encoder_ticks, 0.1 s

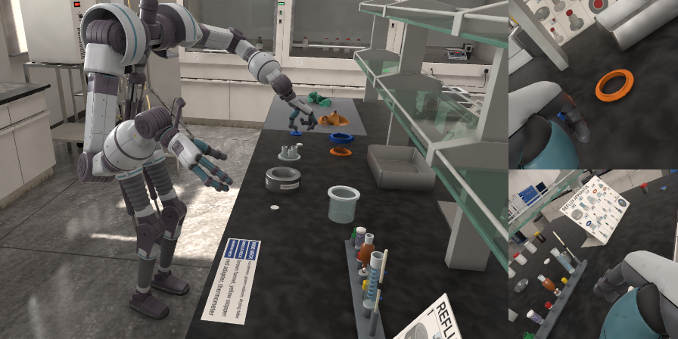R joints 12 19 27 122 29 -70 72, 628 -465 1046, 69 52 -50, 51 -84 -17, 119, tips 21 -14 152, 30 130 154, 6 130 155. L joints 50 81 -65 112 34 -51 73, 575 510 888, -1 1 -100, -94 -35 0, 26, tips 24 -26 134, 25 -89 135, 8 -54 92. Torso joints 546. Base. Camera 1139 -1455 1512, -36 85 -39, 92 40 3
2186,2259,2357,3435,2381,1255,2863,119,21,-14,152,30,130,154,6,130,155,2615,2970,1309,3324,2436,1464,2876,26,24,-26,134,25,-89,135,8,-54,92,546,0,0,2048

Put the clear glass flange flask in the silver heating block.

2234,2264,2274,3391,2338,1257,2842,119,21,-14,152,30,130,154,6,130,155,2615,2971,1309,3324,2437,1465,2877,26,25,-26,133,25,-90,136,8,-54,93,546,0,0,2048
